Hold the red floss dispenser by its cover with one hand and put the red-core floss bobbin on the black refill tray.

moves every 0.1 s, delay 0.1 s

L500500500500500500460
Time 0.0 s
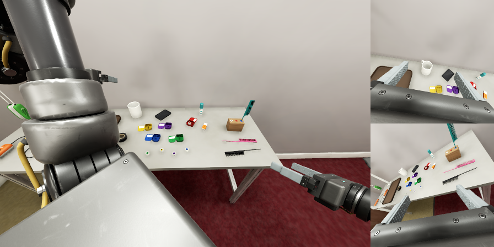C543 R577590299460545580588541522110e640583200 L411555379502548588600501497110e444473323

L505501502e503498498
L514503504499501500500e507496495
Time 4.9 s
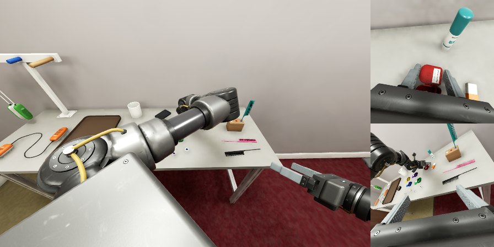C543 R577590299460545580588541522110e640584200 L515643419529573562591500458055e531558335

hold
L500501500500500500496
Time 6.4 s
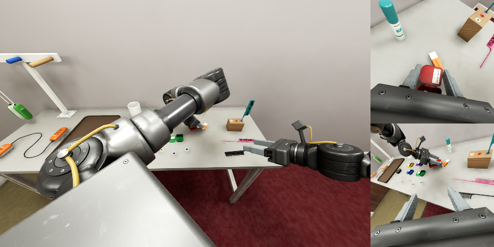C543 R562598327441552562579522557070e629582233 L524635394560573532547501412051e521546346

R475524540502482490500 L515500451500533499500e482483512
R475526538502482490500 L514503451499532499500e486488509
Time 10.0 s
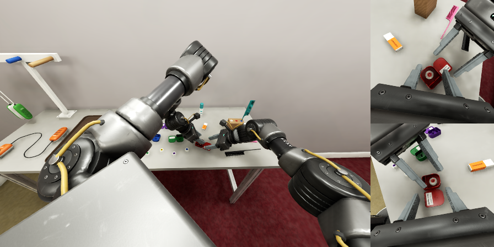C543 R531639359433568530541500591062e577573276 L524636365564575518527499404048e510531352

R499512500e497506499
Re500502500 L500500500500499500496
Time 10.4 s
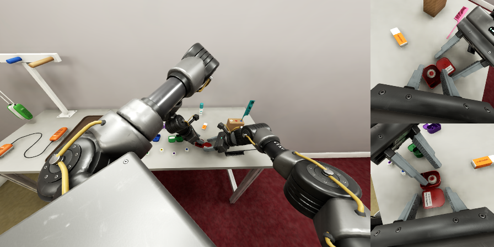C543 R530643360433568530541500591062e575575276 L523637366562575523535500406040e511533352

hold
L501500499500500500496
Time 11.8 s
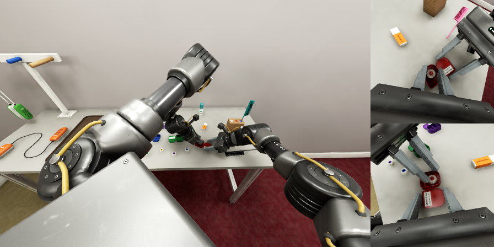C543 R530643360433568530541500591052e575575276 L523637366562575523535500406025e511533352

L500500501
hold
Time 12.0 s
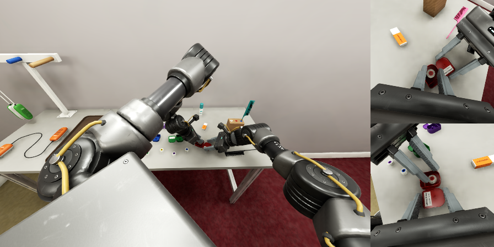C543 R530643360433568530541500591052e574575276 L523637366562575523535500406025e511533352

hold
hold
L502504500
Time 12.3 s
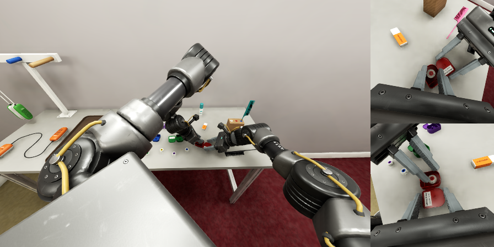C543 R530643360433568530541500591052e574575276 L523637366562575523535500406025e511533352

L503507500
L503509500
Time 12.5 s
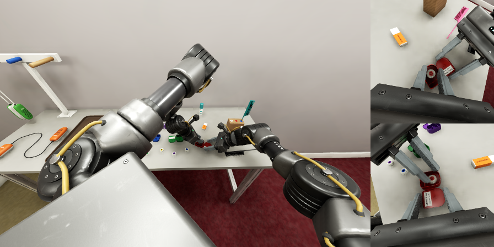C543 R530643360433568530541500591052e574575276 L523638366562575523535500406025e511533352

L501507501
L500506501
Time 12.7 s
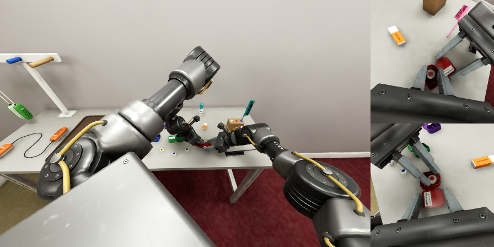C543 R530643360433568530541500591052e574575276 L524640366562575523535500406025e511535351

L500504500
L500504500
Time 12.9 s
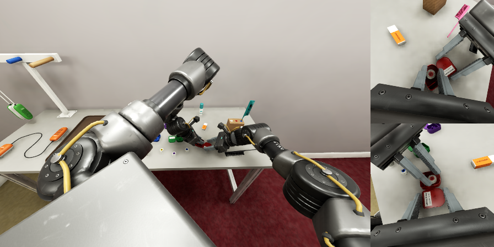C543 R530643360433568530541500591052e574575276 L524640366562575523535500406025e512536352

hold
hold
L500503500499500501497
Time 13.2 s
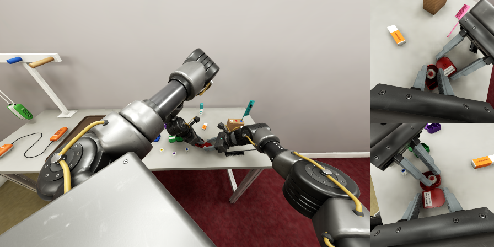C543 R530643360433568530541500591052e574575276 L524640366562575523535500406025e512536352

hold
hold
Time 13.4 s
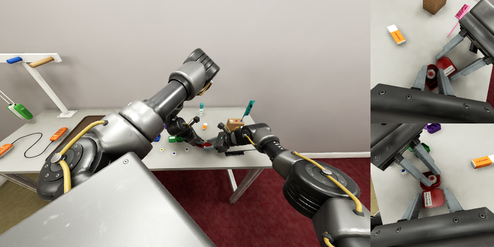C543 R530643360433568530541500591052e574575276 L524641366562575523535500406022e512536352

L500502500500500500497
hold
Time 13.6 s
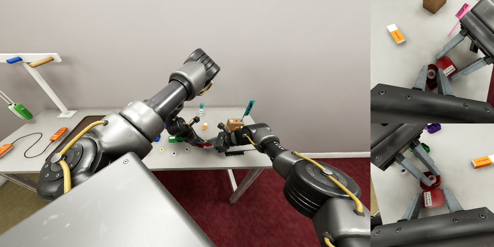C543 R530643360433568530541500591052e574575276 L524641366561575523535500406022e512536352

hold
hold
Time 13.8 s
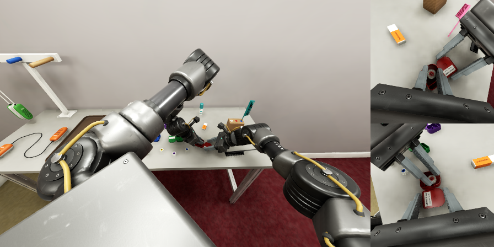C543 R530643360433568530541500591052e574575276 L524641366562575523535500406021e512536352

hold
L500498500
L500495500
L501490500
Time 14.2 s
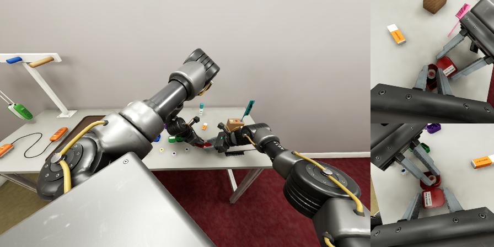C543 R530643360433568530541500591052e574575276 L524641366562575523535500406021e512536352

L500487501
L495484506500498500500
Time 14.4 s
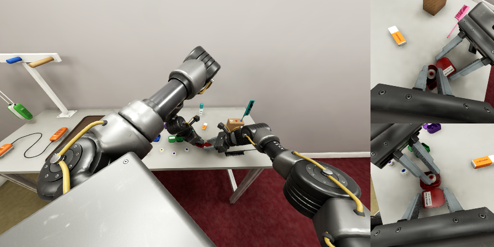C543 R530643360433568530541500591052e574575276 L524638366562575523535500406021e512535351

L488483512500496500500
L477483524500493500500
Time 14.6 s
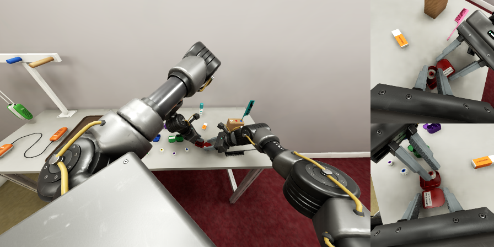C543 R530643360433568530541500591052e574575276 L523635367561575524537500407021e511532351

L467485535500490500500
L460488542500489500500
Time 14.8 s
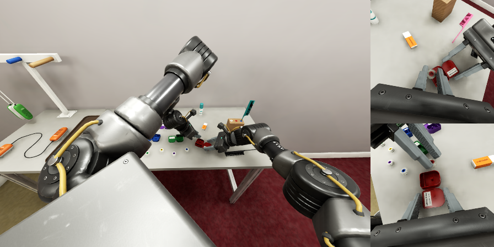C543 R530643360433568530541500591052e574575276 L516631374559575528543500410021e506527353

L458492544500489500500e469493516
L458495544500489500500e470496515
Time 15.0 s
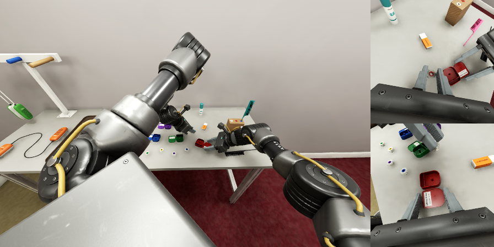C543 R530643360433568530541500591052e574575276 L510630380558575531548500412021e503527354

L459497543500489500500e471499514
L459498543500489500500e473502513
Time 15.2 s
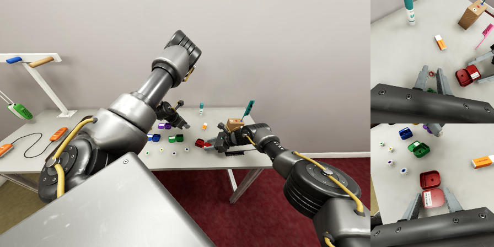C543 R530643360433568530541500591052e575575276 L502629389555575535554500416021e497526357

L458499544501488500500e474503512
L457501543501488500500e476506511
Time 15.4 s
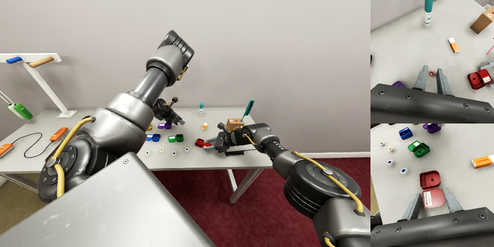C543 R530643360433568530541500591052e574575276 L492628399552575540562499421021e489527361

L458503543500488501500e475509511
L458504543500489501500
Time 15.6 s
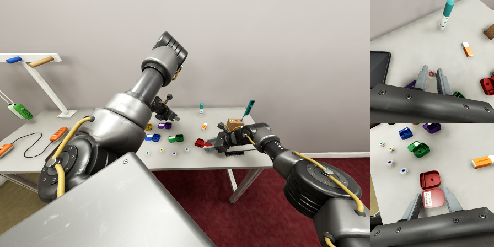C543 R530643360433568530541500591052e575575276 L486629405549575544566500425021e486527362

L458505543501489500500
L459507541501489500500
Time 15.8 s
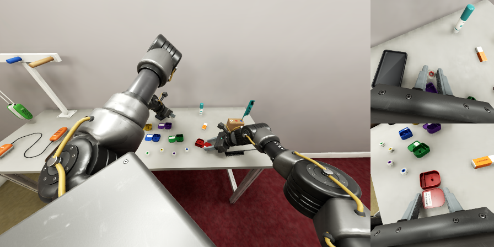C543 R530643360433568530541500591052e575575276 L478630414546576547572500430021e481529364

L461509539500489500500
L468511534500490500500
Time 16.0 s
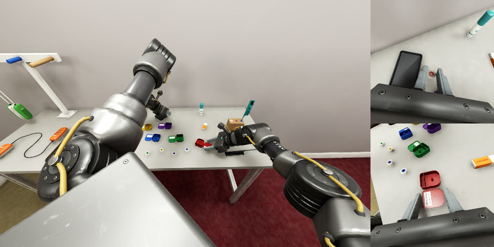C543 R530643360433568530541500591052e575575276 L470631422543575550576500436021e476532367

L474513527501492500500
L483513518501494500500
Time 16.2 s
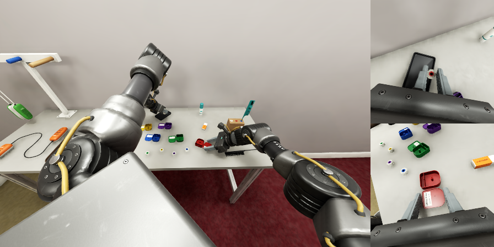C543 R530643360433568530541500591052e575575276 L463633428539576552580499441021e472535368

L490512510501496501500
L496507504
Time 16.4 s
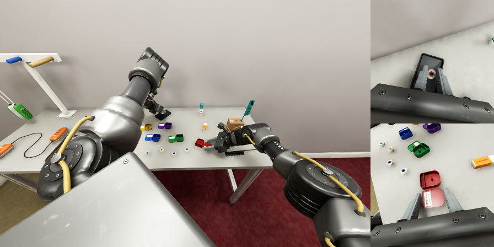C543 R530643360433568530541500591052e575575276 L460636431538575554582499443021e469539369

L499504501500499500500
hold
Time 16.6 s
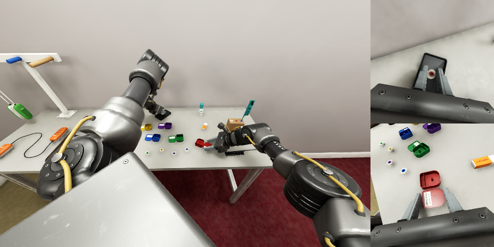C543 R530643360433568530541500591052e575575276 L460637432536575555583500444021e469540369

hold
hold
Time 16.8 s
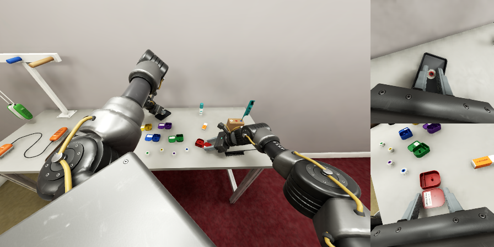C543 R530643360433568530541500591052e574575276 L459637432537575555583500445021e468540370

hold
L501499500
hold
L501500500
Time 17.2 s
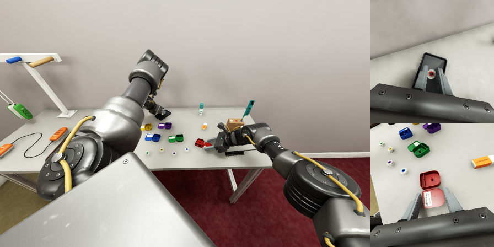C543 R530643360433568530541500591052e574575276 L460637432537575555583500445021e469540370

hold
hold
L501504500
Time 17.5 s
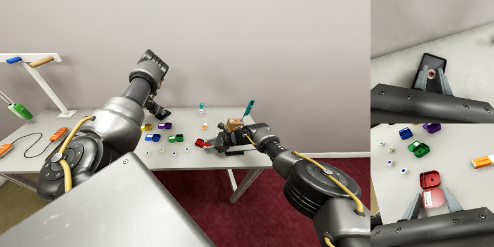C543 R530643360433568530541500591052e574575276 L460637432537575555583500445021e469540370

L500508499e497504501
L500509499e497505501
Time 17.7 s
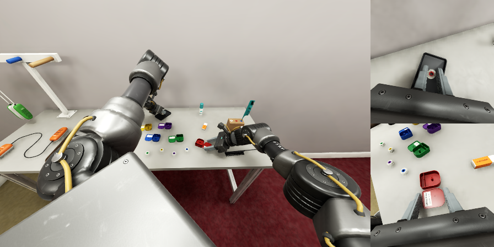C543 R530643360433568530541500591052e574575276 L460638432537575555583500445021e469540370

L500506500e498502500
hold
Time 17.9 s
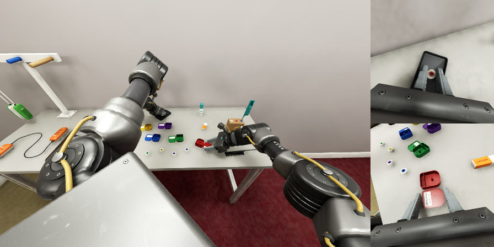C543 R530643360433568530541500591052e575575276 L460640432537575555583500445021e468541370

L500501500
hold
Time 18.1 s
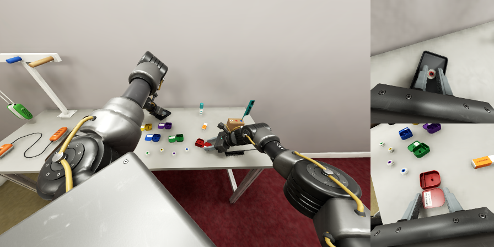C543 R530643360433568530541500591052e575575276 L460640432537575555583500445021e468542370

hold
hold
hold
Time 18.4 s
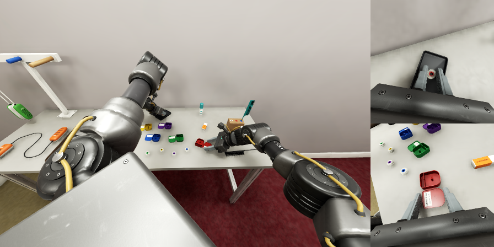C543 R530643360433568530541500591052e575575276 L460640432537575555583500445021e468542370

hold
L499501500
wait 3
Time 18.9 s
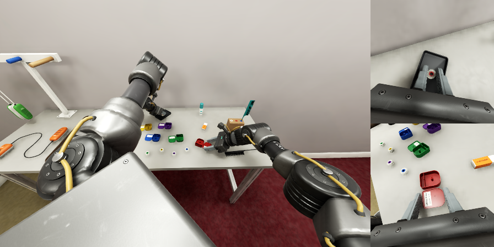C543 R530643360433568530541500591052e574575276 L460640432537575555583500444021e467542370

L500500500500500501517
hold
hold
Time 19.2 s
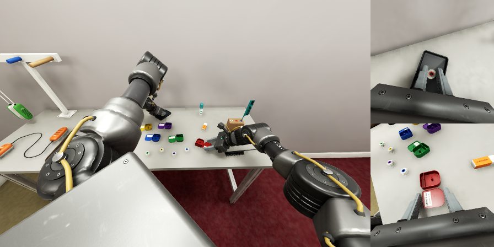C543 R530643360433568530541500591052e574575276 L460640432537575555583500445022e468542370

hold
L500498500
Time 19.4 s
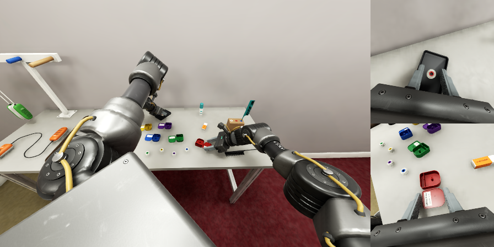C543 R530643360433568530541500591052e575575276 L460640432536575555583500445038e468542370

L500495500
L501490500
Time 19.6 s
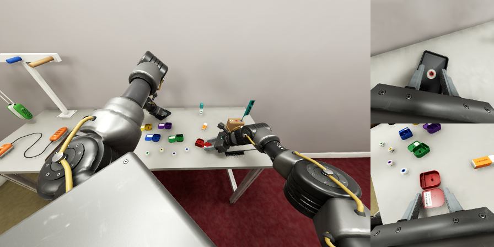C543 R530643360433568530541500591052e575575276 L460640432536575555583500445038e468542370

L501485501
L500486501
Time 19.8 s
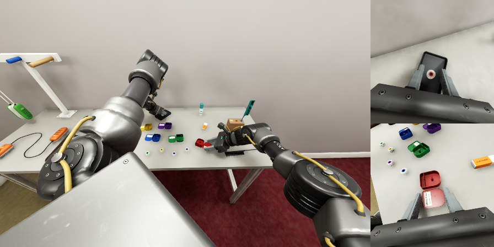C543 R530643360433568530541500591052e575575276 L460637432536575555583500444038e469539369

L500492500
hold
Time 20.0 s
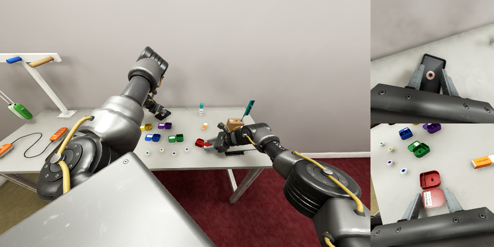C543 R530643360433568530541500591052e574575276 L460635432536575555583500445038e469538369

hold
hold
R500501500500500500518 L510494491500506499532
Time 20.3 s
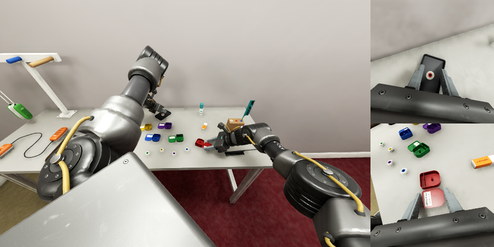C543 R530643360433568530541500591052e575575276 L460635432536575555583500445038e469537369

L521487481500512499500
L534485469500518500500
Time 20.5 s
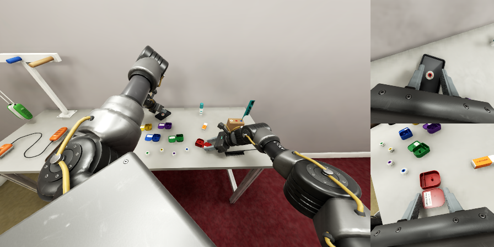C543 R530643360433568530541500591054e575575276 L461634431538575554582500443039e469537369

L542489462500522500500
L547493457500525499500e517491495
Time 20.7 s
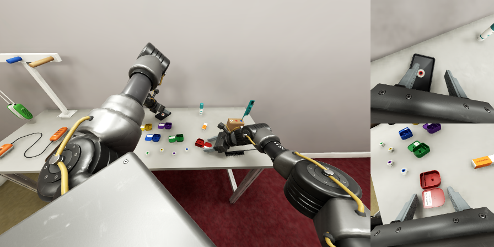C543 R530643360433568530541500591070e575575276 L466631425543575550575500434068e471535368

R500500500 L547495456500525499500e510488495
R501492500 L548496455499525499500e508484494
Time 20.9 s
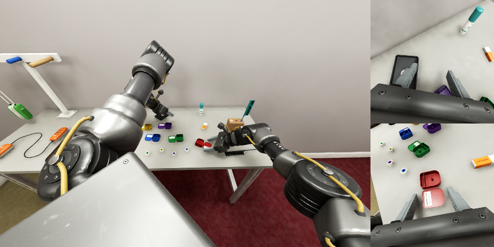C543 R530643360433568530541500591069e574575276 L475629417551575542564500423070e475533367

R503482499 L547497455499525499500e507485494
R508469497 L547498453499525499500e510487494
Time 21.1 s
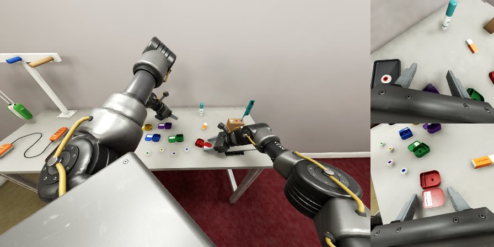C543 R530642360433568530541500591070e575575276 L484628409557575534551500414070e477530366

R514461493 L547499453500525499500e517492493
R519457491 L547500453500525499500e525497492
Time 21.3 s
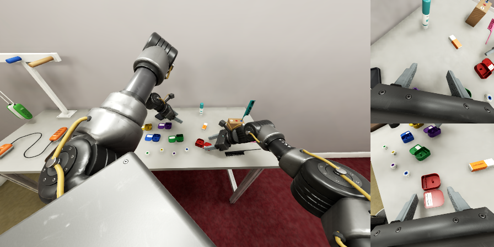C543 R532637359433568530541500591070e580572275 L493628400562575524536500407070e479527364

R522458489 L547501453500525499500e529502491
R524459489 L546502453499525499500
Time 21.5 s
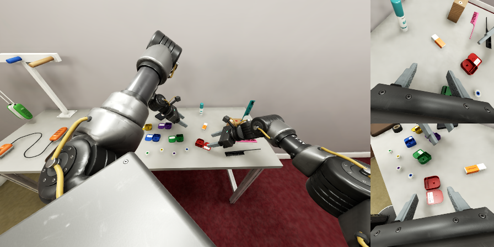C543 R535629358433568531542500591070e586567274 L502628391566574514520500402070e483526363

R524461488 L544504454499525499500
R525462488 L544505454500525499500
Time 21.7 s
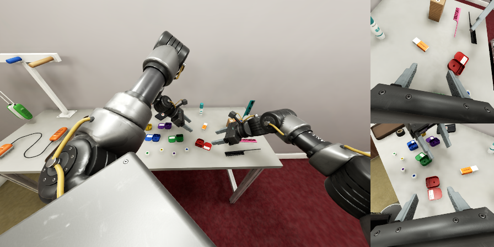C543 R539621356433568531542500591070e593563271 L511628382567574503504500400070e489527361

R524465488 L542507456500524499500
R520473491 L538509460500521500500
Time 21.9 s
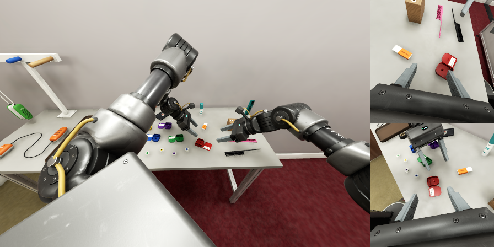C543 R544613353433568531542500591070e598559269 L519629373567573491487500401070e497528358

R514481494 L531511466500518500500
R506490497 L521512476500514500500
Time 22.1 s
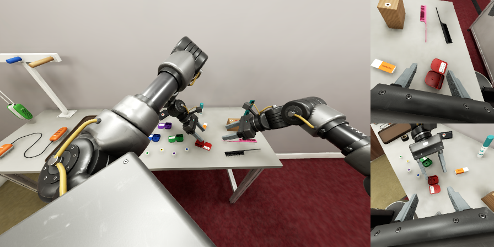C543 R549606351433568531541500591070e602554266 L529632364565573479469500405070e507531354

L512511486500509499500e509510497
L505507494500505499500e501506501
